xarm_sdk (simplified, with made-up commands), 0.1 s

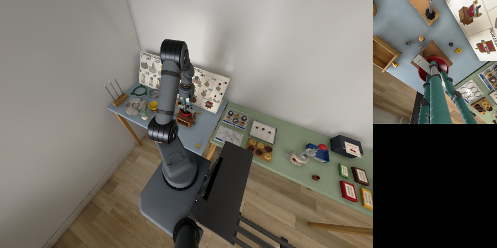R 272 -444 152, 0 0 -100, 0 -100 0, 35. Camera -26 106 847, 27 -49 -83, -88 -48 0
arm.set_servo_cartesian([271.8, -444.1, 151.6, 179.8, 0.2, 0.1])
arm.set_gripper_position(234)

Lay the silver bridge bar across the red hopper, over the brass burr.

arm.set_servo_cartesian([271.8, -444.3, 151.6, 179.7, 0.1, 0.1])
arm.set_gripper_position(302)
